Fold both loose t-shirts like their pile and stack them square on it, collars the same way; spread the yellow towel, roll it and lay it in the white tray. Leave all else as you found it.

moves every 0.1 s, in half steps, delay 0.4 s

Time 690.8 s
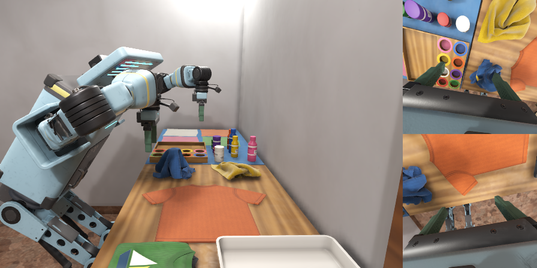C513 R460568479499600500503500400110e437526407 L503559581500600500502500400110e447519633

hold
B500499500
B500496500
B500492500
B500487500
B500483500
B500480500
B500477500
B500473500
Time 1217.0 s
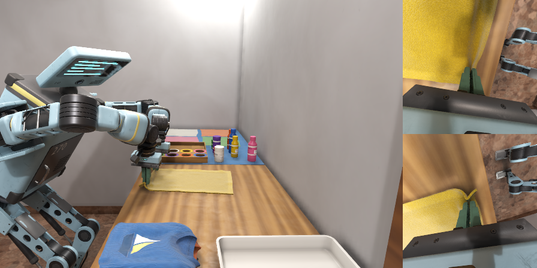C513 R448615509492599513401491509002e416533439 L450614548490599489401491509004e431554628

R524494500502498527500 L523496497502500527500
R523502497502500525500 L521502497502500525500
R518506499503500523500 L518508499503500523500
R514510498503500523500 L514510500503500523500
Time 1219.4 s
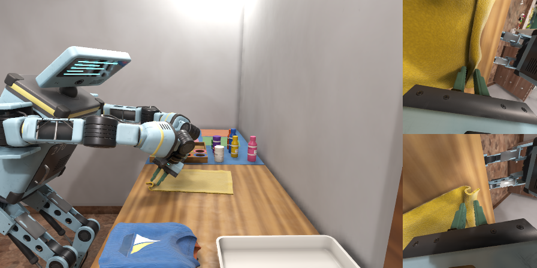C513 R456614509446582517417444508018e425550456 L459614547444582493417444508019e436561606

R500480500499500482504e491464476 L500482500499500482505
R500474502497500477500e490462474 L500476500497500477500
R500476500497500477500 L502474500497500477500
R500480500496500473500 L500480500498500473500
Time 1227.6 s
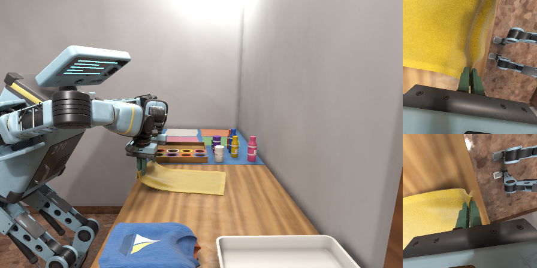C513 R443606509492599513401491509005e414530435 L446605549490599488401491509006e430547630

R529506498502500525500e518520531 L527506498503500523500
R523508497503500521500e516520529 L523508497501500518500
R518510499503500519500 L520512499501500518500
R518516499501500518500 L518516499501500518500
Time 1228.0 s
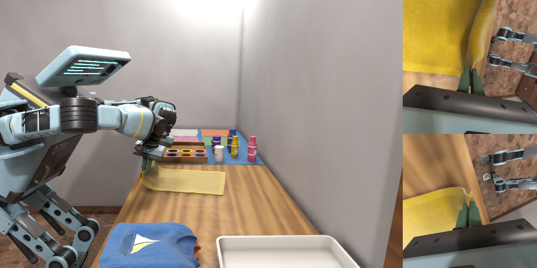C513 R448605509474596514404473509005e417535439 L451605549472596491404473509006e432549625

R518514499501500518500 L518516499501500518500
R514516498501500518500 L514520498503500519500
R512518498502500516500 L512518498504500517500
R510518500502500514500 L508518499502500514500
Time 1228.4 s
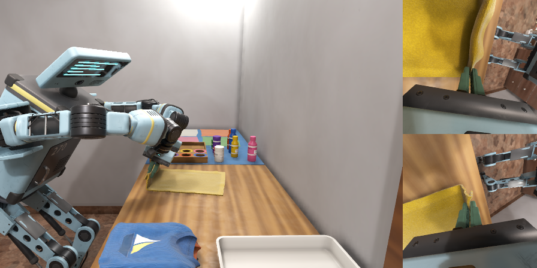C513 R452608508460590516409458508005e421540445 L456607548458590491409459508006e434553618

R506520499502500514500 L506520501500500512500
R504518501502500512500 L504520501500500510500
R502512500501500508500 L502512498501500506500
hold
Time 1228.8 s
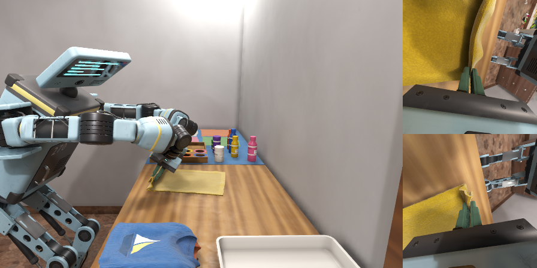C513 R456611508449584517415447508005e424546452 L459610548446584493416447508006e436557610

hold
hold
R506502499 L506502501
R512502500 L510502500
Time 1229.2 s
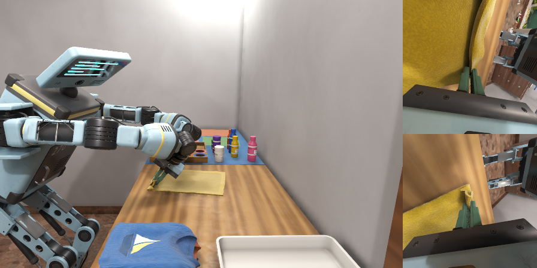C513 R457614508443580518420441508005e425552457 L460613548441580493419441507006e436560605

R514502500 L510502498500500502500
R512500498500500500510 L510500500
R506500499500500500503
R502500500500500500505 L502500500500500500509
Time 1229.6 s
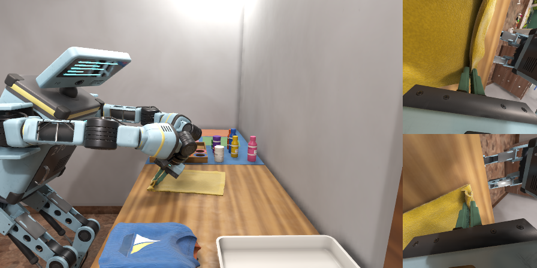C513 R457614508443580518420441508005e425552457 L460614548441581493419442507006e436560604

R496498501 L498498500
R492496501500500500513 L494496499500500500513
R492494501 L492494501e501488508
R492494501500500500509 L492494501500500500509e498488510
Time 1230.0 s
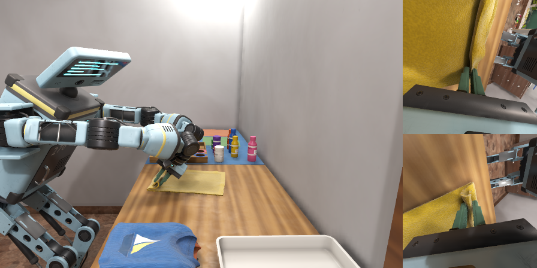C513 R459615508443580518420441508007e426553460 L462614548440580493420441508006e436561602

R492494501 L492494501
R492494499500500500509 L492494501500500500509
R492492501 L492494501
R492492501500500500509 L492494501500500500509
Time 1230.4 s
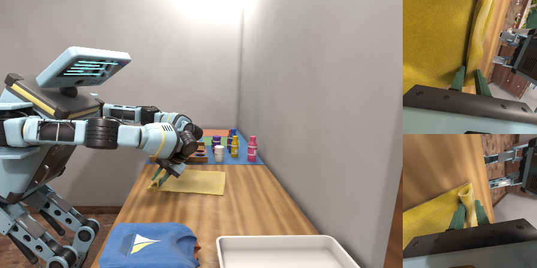C513 R458614508443580518419441508031e425552458 L461613548440580493420441508031e436560603

R492494501 L492494501
R492494501500500500509 L492494501500500500509
R492494501 L492494501
R492494501 L492494501
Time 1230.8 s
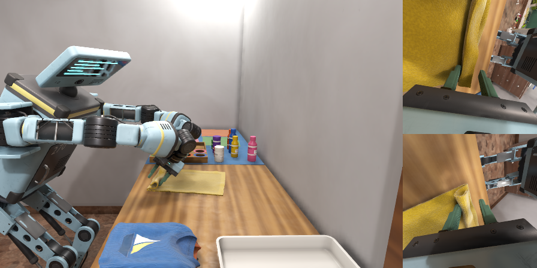C513 R456612508443580518419441508049e425550456 L459612548440580493420441508049e436559605

hold
L498498500
hold
hold
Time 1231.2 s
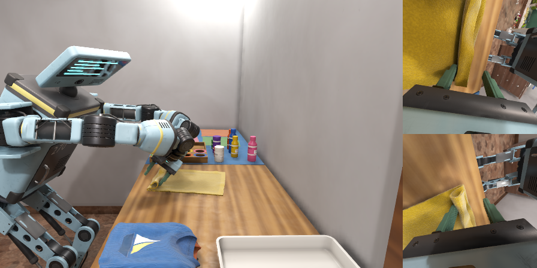C513 R454611508443580518419441508060e424549455 L457610548441580493420441508060e436558607

R509486505499500494497 L509486493499500494497
R517474511500500490500 L518474487500500488496
R517472511498500486497 L517472484498500486500
R511480508498500484497 L512480490498500484500
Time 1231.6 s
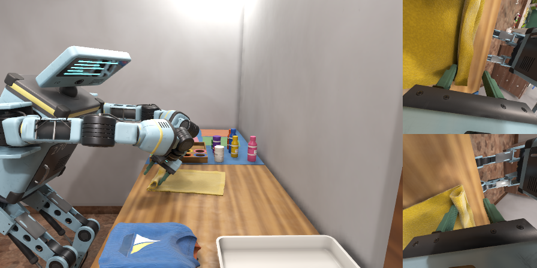C513 R454611508443580518419441508060e424549454 L456610548440580493420441508060e436558608

R505488505497500477500 L507488497498500475500
R500492502497500467500 L500492500497500467497
R494494499496500463500e478454458 L494494501497500465500e490468551
R490494500496500463497 L492494501497500465500
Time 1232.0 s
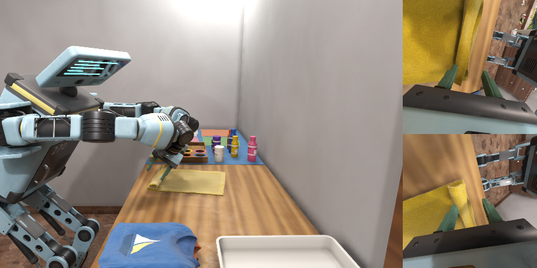C513 R457606510450585517415448508054e424546455 L459605546447585493415448508056e436555607

R490498500496500463500 L490496500496500463500
R490498500498500463500 L490498500496500463497
R490498498497500465500 L490498500498500463500
R490498498495500465500 L490498500498500463500
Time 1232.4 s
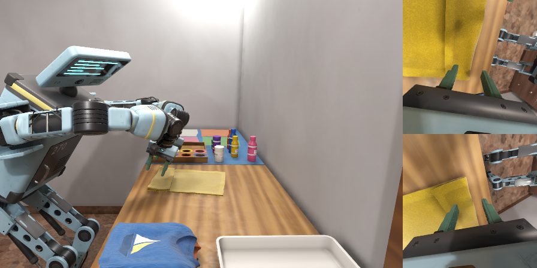C513 R456604511472595514405470509051e421538448 L459603546469595491405470509053e435549615

R492500501495500465500e480464485 L490500500497500467500
R492502501497500465497e481466489 L492500501497500467500
R492504501497500467500e484468496 L492502501497500467500
R492504499497502467500e490478500 L492504501497500467497
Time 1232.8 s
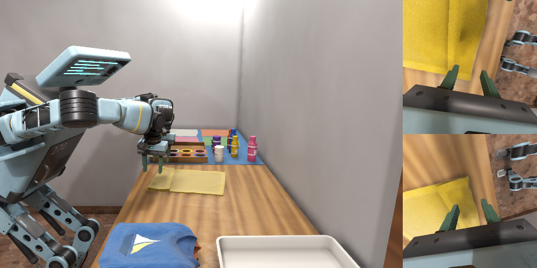C513 R454604511498599512400497509051e416530441 L457603546497599489400498509050e432545624

R494506501497500467500e495496493 L494504501497500467500
R494506501497500467500e501512492 L492506501497500467500e495492507
R494508499497500467500 L492508499497500467500
R494508499497500467497 L492508501497500467496
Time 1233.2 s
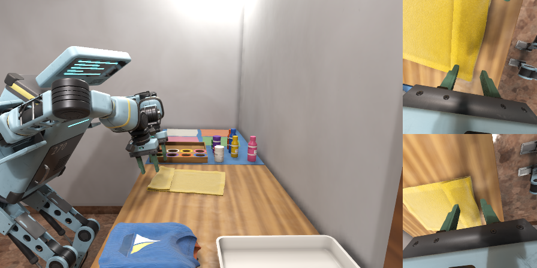C513 R452604511524597510403523509048e413523439 L455603546522597486403523509050e430542629

R494510501495500465500 L492510501497500467500
R493510503497500467500 L492510501497500469500
R496506501499500480500 L496506499499500482500
hold
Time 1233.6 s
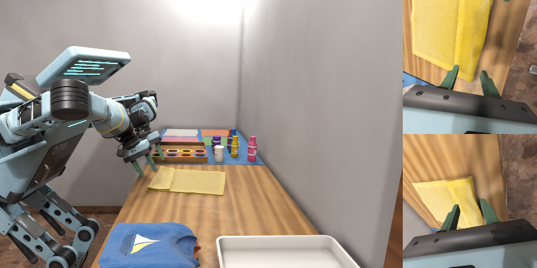C513 R450606511546588508411546508048e412523437 L453605546545588484412547508050e429541631

hold
L500502500500500500500
hold
hold
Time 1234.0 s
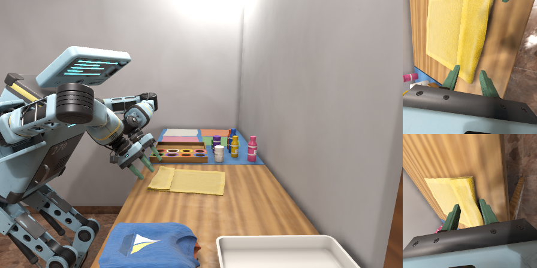C513 R449607511562578507422562507045e414526440 L452606546560578483421561507046e430544630

hold
R510496500500502514516 L510496500502500514511
R518492499499502530530 L520492499506500527523
R522492499501502535500e492480501 L523492497507498533500
R520496499501500535528e495484503 L521496497505498533512
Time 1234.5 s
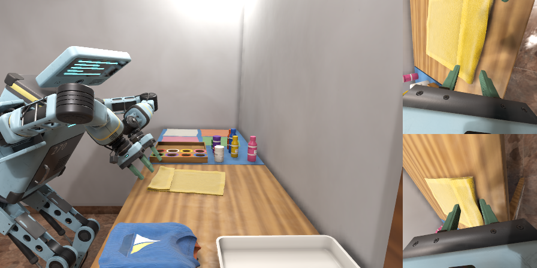C513 R449607511562578507422562507045e414526440 L452606546560578483421561507046e430545630

R518498501501500535500 L518496499505498533500
R514498500501502533505 L516498498505500533503e506492485
R512500500502502529500 L514502498504500529500
R512502500501500522505 L512504498503500521504
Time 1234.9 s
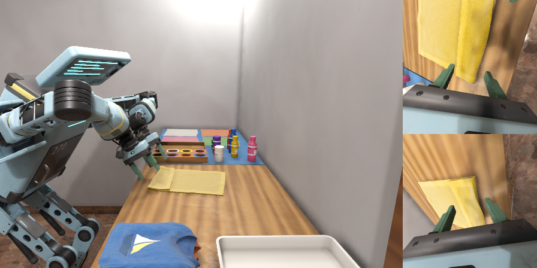C513 R452606511548588506412548508075e413523439 L455605546546588486412548508069e430542630

R510510500499500520500 L510508500503498519500
R510512500499500518504 L510512500505498517503
R510516500499500518500 L510516500505500517500
R510518500501500518505 L510518500503500519504
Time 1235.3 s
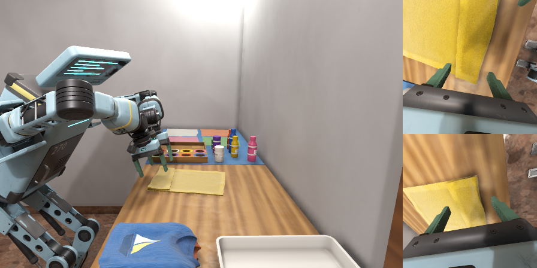C513 R456606511526596506404526509094e414524441 L459605545524596489404525509083e431541627

R508522499501500518500 L508522499503500519500
R506520499500500516500 L506522499504500517500
R502514498498500510500 L502514500
R500504500499500504500 L500504500502500502500
